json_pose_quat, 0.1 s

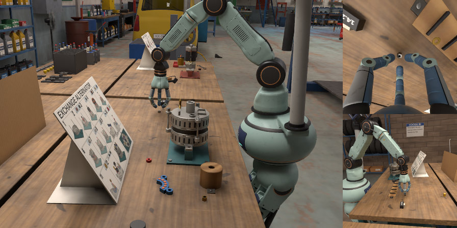R 479 -154 43, 1 0 -100, -10 99 0, 26, tips 0 -21 147, 18 10 147, -19 10 147. Base. Camera 358 1418 536, 4 -95 -32, -100 -5 3
{"arm": {"position": [0.479, -0.154, 0.043], "rotation": [0.005, -0.052, 0.999, -0.002], "gripper": 0.026, "thumb": [0.000, -0.021, 0.147], "index": [0.018, 0.010, 0.147], "middle": [-0.019, 0.010, 0.147]}, "base": [0.000, 0.000, 0.000]}

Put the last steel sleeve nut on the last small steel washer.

{"arm": {"position": [0.479, -0.155, 0.041], "rotation": [0.005, 0.005, 1.000, -0.002], "index": [0.018, 0.011, 0.146]}}
